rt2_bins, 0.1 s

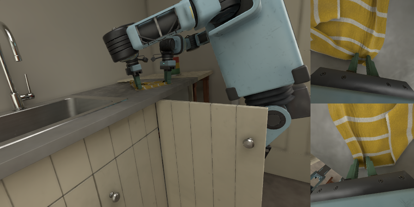R 393 2 924, 5 8 -99, 84 -54 0, 22. L 492 153 925, -7 -9 -99, -84 54 1, 22. Base. Camera -94 836 1064, 56 -78 -26, -83 -55 -12

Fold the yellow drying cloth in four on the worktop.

0 128 128 128 128 128 128 218 128 128 128 128 128 128 217 128 128 128
